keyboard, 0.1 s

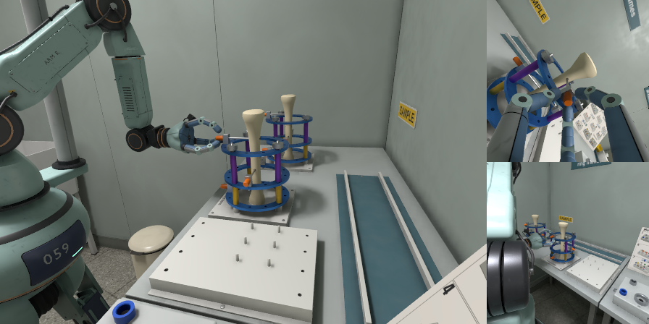R -83 177 727, 96 -1 -30, -26 -50 -82, 26, tips 0 -21 146, 18 11 146, -18 10 146. Base. Camera 349, -2 33 94, 100 6 0

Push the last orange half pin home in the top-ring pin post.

> a7 r1 w2 z24 thumb 0 -7 0 index 6 3 0 middle -6 4 0
